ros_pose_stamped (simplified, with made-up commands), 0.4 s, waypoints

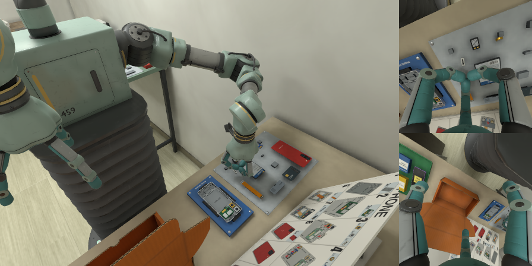R 312 -119 299, 0 0 -100, 0 100 0, 142, tips 0 -82 147, 71 41 147, -71 41 147. L 410 304 28, -1 1 -100, -19 98 1, 4, tips 0 13 130, 8 -4 129, -8 -4 129. Base. Camera 684 -86 608, -57 48 -66, 67 75 -4
right_pose: {position: {x: 0.3123, y: -0.1195, z: 0.2987}, orientation: {x: 0.000, y: -1.000, z: 0.001, w: 0.001}}
right_gripper: {position: 0.1421}
right_thumb: {thumb_x: 0.0000, thumb_y: -0.0818, thumb_z: 0.1467}
right_index: {index_x: 0.0707, index_y: 0.0408, index_z: 0.1467}
right_middle: {middle_x: -0.0707, middle_y: 0.0408, middle_z: 0.1467}
left_pose: {position: {x: 0.4105, y: 0.3040, z: 0.0280}, orientation: {x: 0.097, y: -0.995, z: -0.005, w: 0.006}}
left_gripper: {position: 0.0039}
left_thumb: {thumb_x: 0.0000, thumb_y: 0.0125, thumb_z: 0.1302}
left_index: {index_x: 0.0077, index_y: -0.0043, index_z: 0.1288}
left_middle: {middle_x: -0.0075, middle_y: -0.0041, middle_z: 0.1293}
base: {forward: 0.0000, left: 0.0000, turn_left: 0.000}

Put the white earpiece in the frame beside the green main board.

left_pose: {position: {x: 0.4106, y: 0.3018, z: 0.0270}, orientation: {x: 0.171, y: -0.985, z: -0.001, w: -0.001}}
left_gripper: {position: 0.0140}
left_thumb: {thumb_x: 0.0000, thumb_y: 0.0147, thumb_z: 0.1323}
left_index: {index_x: 0.0135, index_y: -0.0074, index_z: 0.1320}
left_middle: {middle_x: -0.0133, middle_y: -0.0071, middle_z: 0.1325}
base: {forward: 0.0001, left: -0.0001, turn_left: 0.000}
